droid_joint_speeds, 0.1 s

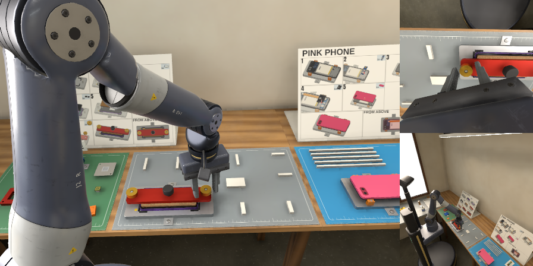R joints 52 26 104 -1 50 122, 285 -293 50, -1 0 -100, -11 99 0, 42. Torso joints 422. Base. Camera -196 -207 596, 79 -13 -60, -20 -98 -4

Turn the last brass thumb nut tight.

[0.00, 0.00, 0.00, 0.00, 0.00, 0.00, 0.54, 0.000, 0.000, 0.000, 0.00]
